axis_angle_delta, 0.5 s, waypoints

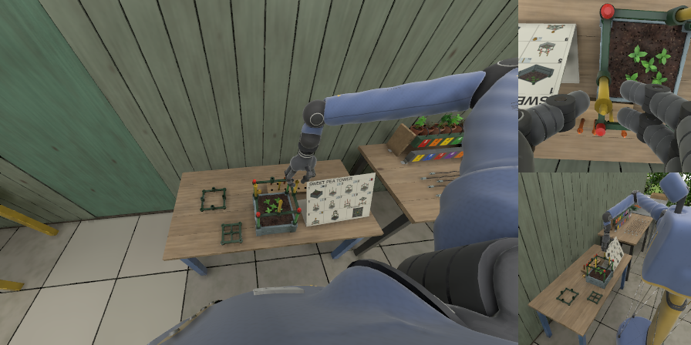R 594 -328 367, 1 0 -100, 13 99 0, 29, tips 0 -27 176, 15 25 178, -15 24 178. Base. Camera 133 -26 1037, 63 -15 -76, -23 -97 0

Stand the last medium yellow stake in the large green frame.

position: 2.3 0.0 2.4; rotation: -0.03 0.01 1.00 17.4; thumb: 0.0 -0.1 0.0; index: 0.0 -0.1 0.0; middle: 0.0 0.0 0.0
base: 0.0 0.0 0.0
